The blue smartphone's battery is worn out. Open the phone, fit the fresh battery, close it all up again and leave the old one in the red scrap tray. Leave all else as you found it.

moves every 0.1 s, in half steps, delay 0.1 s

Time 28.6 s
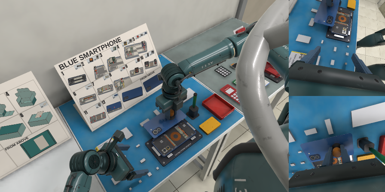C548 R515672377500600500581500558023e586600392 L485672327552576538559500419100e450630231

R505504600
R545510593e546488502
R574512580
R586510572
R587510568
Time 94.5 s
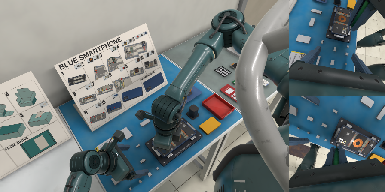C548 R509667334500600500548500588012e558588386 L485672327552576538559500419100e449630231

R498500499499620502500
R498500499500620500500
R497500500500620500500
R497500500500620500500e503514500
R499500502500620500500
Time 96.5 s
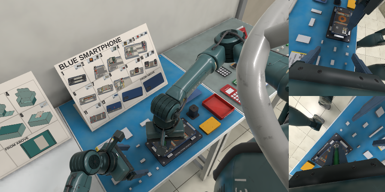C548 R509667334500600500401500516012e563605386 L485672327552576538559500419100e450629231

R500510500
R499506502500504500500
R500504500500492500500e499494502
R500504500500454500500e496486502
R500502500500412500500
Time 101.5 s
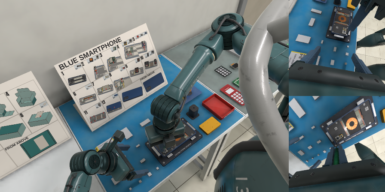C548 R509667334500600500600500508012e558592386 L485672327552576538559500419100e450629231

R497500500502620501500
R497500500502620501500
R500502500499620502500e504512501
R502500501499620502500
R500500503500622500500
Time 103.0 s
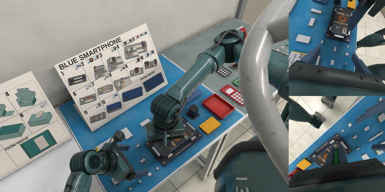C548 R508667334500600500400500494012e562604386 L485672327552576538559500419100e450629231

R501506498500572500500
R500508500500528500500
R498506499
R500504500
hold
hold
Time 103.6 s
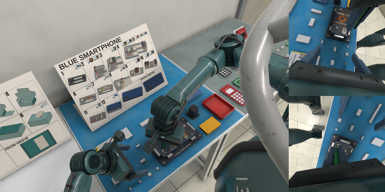C548 R509668334500600500407500537012e563607385 L485672327552576538559500419100e450629231

R500502500500500500500
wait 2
R500504500500450500500e496486502
R500504500500402500500
R498504499500380500500
R498504499500378500500
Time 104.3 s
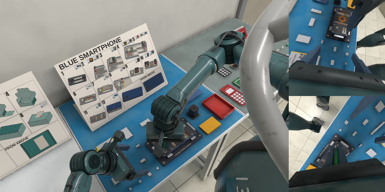C548 R508668334500600500400500494012e563605386 L485672327552576538559500419100e450629231

R498504499500376500500
R498502499500376500500e490474502
R498502499500378500500
R498502499500376500500
R500502500500376500500
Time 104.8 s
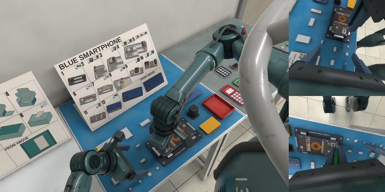C548 R508668334500600500459500409012e560599386 L485672327552576538558500419100e450629231

R500504500500376500500
R498502499500378500500e494482500
R498502499500378500500
R498502499499378502500
R500504500499378502500e494484498
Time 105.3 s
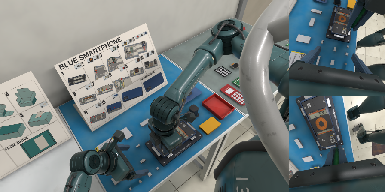C548 R508668334500600500571500430012e559594386 L485672327552576538559500419100e450629231

R500504500500378500500
R500504500500378500500
R500504500500378500500
R502504501500378500500e494484498
R502504501500378500500
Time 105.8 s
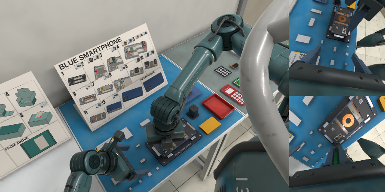C548 R509668334500600500598500521012e558591386 L485672327552576538559500419100e450629231

R502504501500378500500
R502504501500378500500
R500504500500378500500e493484499
R500504500500378500500
R500504500500380500500
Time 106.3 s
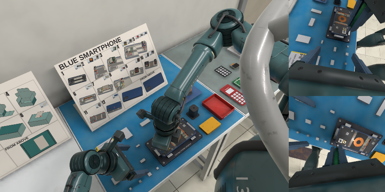C548 R509668334500600501525499597012e557587386 L485672327552576538559500419100e450629231

R500504500500398500500
R501504498498420499500
R501504498498454499500
hold
hold
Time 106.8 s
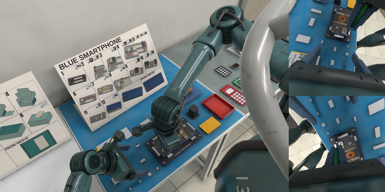C548 R509668334500600501458499591012e556585385 L485672327552576538559500419100e450628231

hold
R501504498499542502500
R500504497499582502500e503504503
R500504497498586499500
R500504497498564499500
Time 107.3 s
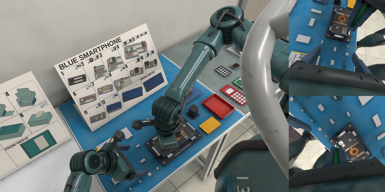C548 R509668334500600501492499600012e556585385 L485672327552576538559500419100e450628231

R501504498499508502500
R500504500499454502500
R500504500498426499500
R500502500500424497500
R500502500500434500500
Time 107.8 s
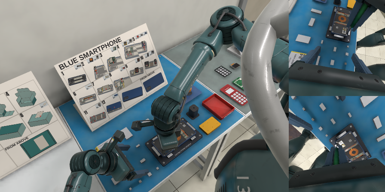C548 R509668334500600500473500596012e556585385 L485672327552576538559500419100e450628231

R502502501500448500500
R502500501500470500500
R502496501
R502494501
R502492501500508500500
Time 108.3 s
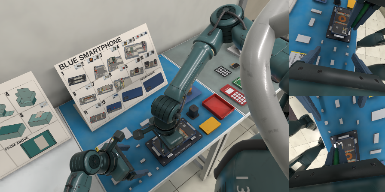C548 R509668334500600500445500584012e556584385 L485672327552576538559500419100e450628231

R503492503500548500500
R506494505500592500500e510502503
R512496507500614500500e516500508
R517496511500618500500e525504511
R521496515500618500500e531506513
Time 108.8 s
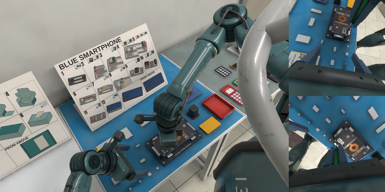C548 R511665336500600500518500598012e560584387 L485671327552576538559500419100e450628231

R527502515500618500500e535514514
R521498515500620500500e529510512
R519504511500620500500e525514511
R512506510500618500500e520512507
R509510508500618500500e516514506
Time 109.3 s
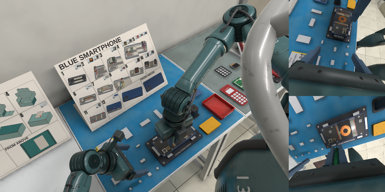C548 R516666339500600500592500540012e566586389 L485672327552576538559500419100e450628231

R503502505500620500500
R502500501500618500500
R497500500500618500500
R499502502500612500500
R499500502502572501500
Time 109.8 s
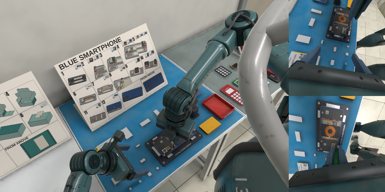C548 R517667340500600500579500439012e569591390 L485672327552576538559500419100e450629231

R501500498502528501500
hold
hold
hold
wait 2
R494500498500502500500
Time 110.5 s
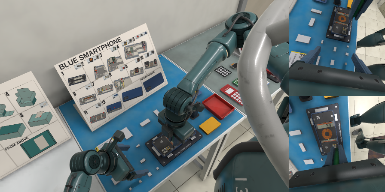C548 R517667340500600500564501423012e569592390 L485672327552576538559500419100e450629231

R491502495500506500500
R493506496
R498510499
R500508500
R500504500500508500500
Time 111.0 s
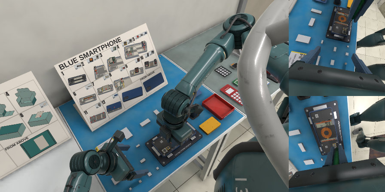C548 R516668339500600500562501421012e568593389 L485672327552576538559500419100e450629231

R500502500500544500500e500500500
R500504500500584500500
R499504502499604502500
R499504502499608502500
R499504502499610502500e506514500
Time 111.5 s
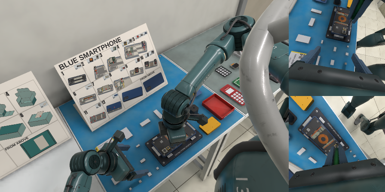C548 R516668339499600500497500400012e569596389 L485672327552576538559500419100e450629231

R502504501500610500500
R502504501500608500500
R502504501500608500500
R502506501498610499500
R503506500498610499500e510518501
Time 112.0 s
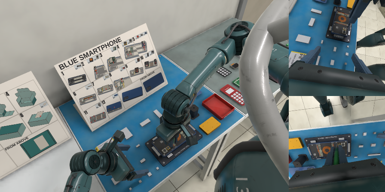C548 R516668339500600501420500440012e570599389 L485672327552576538559500419100e450629231

R503506500500610500500
R503506500500606500500
R502506501500592500500e506512500
R502506501500572500500
R502506501500542500500
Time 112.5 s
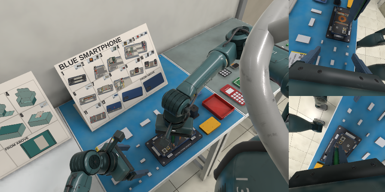C548 R516668340500600500403500526012e572603389 L485672327552576538559500419100e450629231

hold
hold
hold
hold
R502508501500492500500
R499508502500450500500
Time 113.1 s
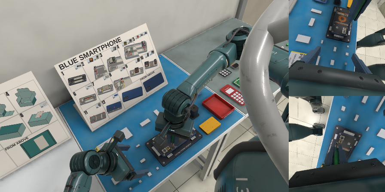C548 R516668340500600500407500536012e572604389 L485672327552576538559500419100e450629231

R499508502500404500500
R499508502500382500500e493482502
R499508502500376500500e493482502
R499506502500376500500e492482501
R500506500502374501500
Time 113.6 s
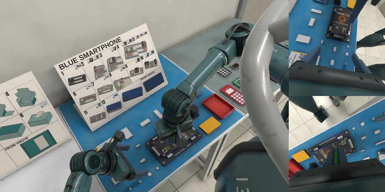C548 R516668340500600500412500452012e571600389 L485672327552576538559500419100e450629231

R502506501502374501500
R500506500500374500500e490480499
R500506500501376498500
R500504500501376498500
R500504500500376500500
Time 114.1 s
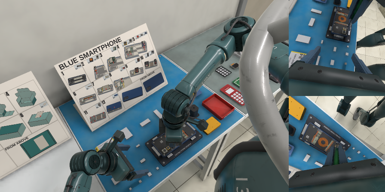C548 R516668339500600500515500401012e569595389 L485672327552576538559500419100e450629231

R500504500500374500500
R501504498500374500500e493482499
R501504498500376500500
R501504498500376500500
R503504500500376500500e494480500
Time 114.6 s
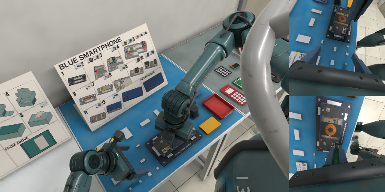C548 R516668339500600500591500459012e567591389 L485672327552576538559500419100e450628231

R502504501500376500500
R502504501500376500500
R502504501500376500500
R502504501500376500500
R502504501501376498500e488482495
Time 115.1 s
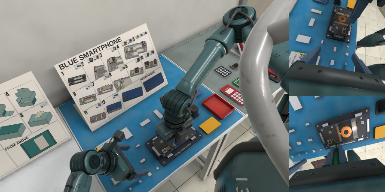C548 R516668339499600500577501563012e566587389 L485672327552576538559500419100e450629231

R502504501501376498500
R502504501500376500500
R502504501500378500500
R502504501500394500500e491484495
R502504501501418498500
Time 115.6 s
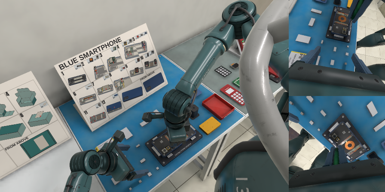C548 R516668340500600500480500598012e565583389 L485672327552576538559500419100e450629231

R500504500501454498500
R501504498500482500500
hold
hold
R502496501
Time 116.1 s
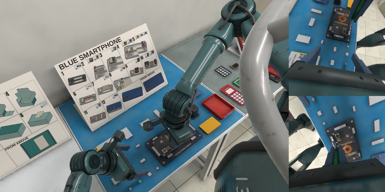C548 R516668340499600501453499588012e564581388 L485672327552576538559500419100e450629231

R502490501498506499500
R500490500500546500500
R498494499500590500500
R501498498500614500500
R500500500500618500500e502508501
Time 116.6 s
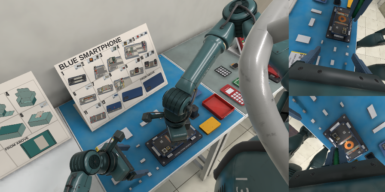C548 R516667340500600500494500600012e565582389 L485672327552576538559500419100e450629231

R498500499500618500500
R498500499500618500500
R498502499499618502500
R498500499499618502500e503510500
R498500499500618500500
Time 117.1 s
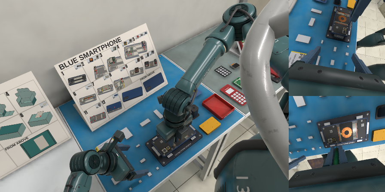C548 R516667339500600500585500553012e566585389 L485672327552576538559500419100e450628231

R498498499500618500500
R498500499500620500500
R500500500500618500500
R500500500500618500500e506512502
R499500502500618500500
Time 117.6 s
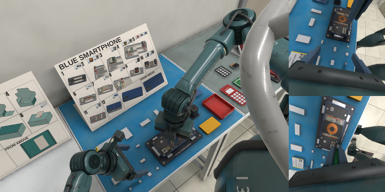C548 R516667339500600500587500450012e567589389 L485672327552576538559500419100e450628231

R499500502500618500500
R499500502500620500500e504510501
R500502500500618500500
R499500502502618501500
R502500501500618500500
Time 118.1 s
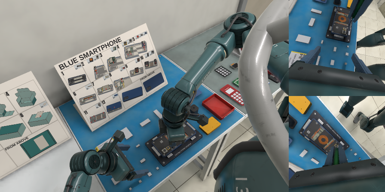C548 R516667339500600500498500400012e568592390 L485672327552576538559500419100e450629231

R502500501500620500500e507514501
R502500501500620500500
R499500502500618500500
R502502501500618500500e506516500
R502500501500618500500
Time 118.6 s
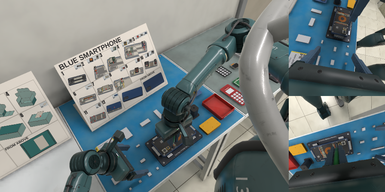C548 R516667340500600500407500465012e570598390 L485672327552576538559500419100e450629231

R503502500500618500500
R503504500500610500500e506514500
R503508500500570500500
R500508500500528500500
R500506500
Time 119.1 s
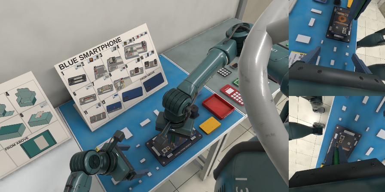C548 R516668340500600500407500537012e572601389 L485672327552576538559500419100e450629231

R500504500500492500500
R499504502500452500500
R497504500500410500500
R497504500500390500500e492482501
R499504502500384500500
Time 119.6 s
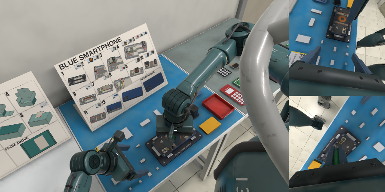C548 R516668340500600500400500496012e571600389 L485672327552576538559500419100e450629231

R498504499500384500500
R498502499500384500500
R498502499500382500500e490480499
R498504499500382500500
R500504497500384500500
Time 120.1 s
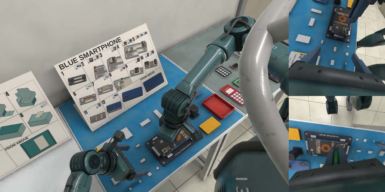C548 R516668340500600501454501411012e569595390 L485672327552576538559500419100e450629231

R500504497498386499500
R500504497498384499500e493486499
R501502496497384500500
R501504496499384502500
R501504498500384500500e491482498
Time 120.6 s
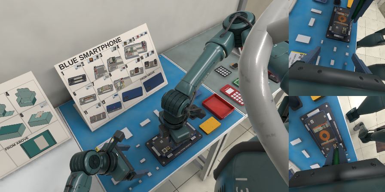C548 R516668339500600500553500415012e567591389 L485672327552576538559500419100e450629231

R501504498500384500500
R503504500498386499500
R503504500500386500500
R503504500501384498500e490482497
R503504500501384498500
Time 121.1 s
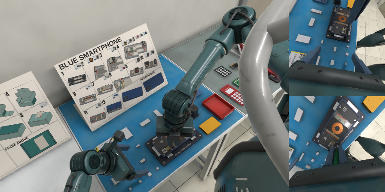C548 R516668339499600500600501503012e566588389 L485672327552576538559500419100e450629231

R503504500500386497500
R503504500498386499500
R502504501500384500500
R502504501500384500500e491482495
R502504501501384498500
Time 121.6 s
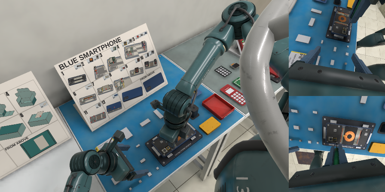C548 R516668339499600500537500593012e564582388 L485672327552576538559500419100e450629231

R502504501501384498500
R502504501500388500500
R499504502500404500500
R499504502501426498500
R500504500501458498500
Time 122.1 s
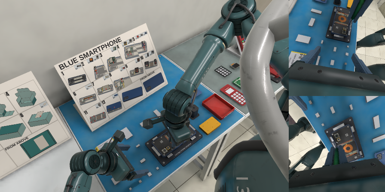C548 R516668340500600500455500589012e564580388 L485672327552576538559500419100e450629231

R500504500500484500500
hold
hold
R500496500
R500490500500508500500
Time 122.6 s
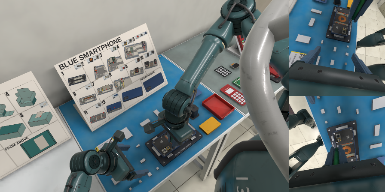C548 R516668340500600500444500583012e563579388 L485672327552576538559500419100e450629231

R500490500500550500500
R501494498500594500500e504504501
R501500498498616499500
R500500497500620500500
R500500500500620500500e503508503
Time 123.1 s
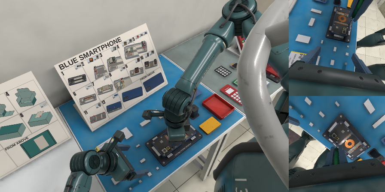C548 R516667339500600500507500600012e564580388 L485672327552576538558500419100e450629231

R500500500500620500500
R498500499499620502500
R498500499499622502500
R498500499500622500500e502510501
R498500499500620500500
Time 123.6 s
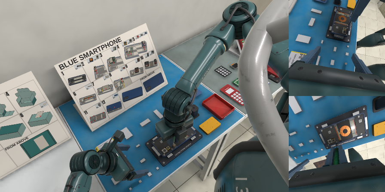C548 R516667339500600500592500539012e566584389 L485672327552576538559500419100e450629231

R497500500500620500500
R499500502500622500500e507514504
R499500502500622500500
R500500500500620500500
R500500500500620500500e506512502
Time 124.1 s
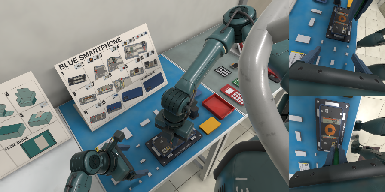C548 R516667339500600500577500436012e566587389 L485672327552576538559500419100e450629231

R500500503500622500500
R499500502500622500500
R499502502500620500500e503512500
R499500502502620501500
R502500501500620500500
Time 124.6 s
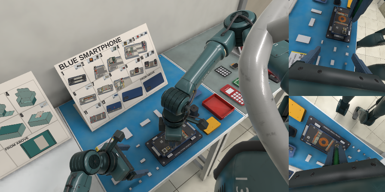C548 R516667340500600500478500402012e568591390 L485672327552576538559500419100e450629231

R502500501500620500500e509516502
R500500503500620500500
R500500500500622500500e504510501
R503500500500620500500
R503502500500620500500
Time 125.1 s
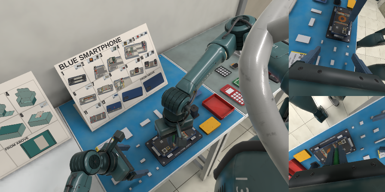C548 R516667340500600500403500475012e570595390 L485672327552576538559500419100e450629231

R501504498500612500500
R501508498500572500500
R500508500500528500500
R502506501
R502504501500494500500
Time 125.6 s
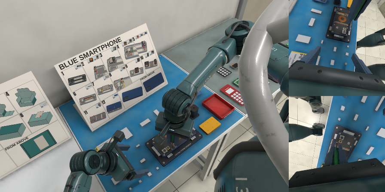C548 R516668340500600500408500538012e571599390 L485672327552576538559500419100e450629231

R500502500500454500500e494486500
R500502500500412500500
R498502499500388500500
R498502499500384500500
R498502499500384500500e487480497
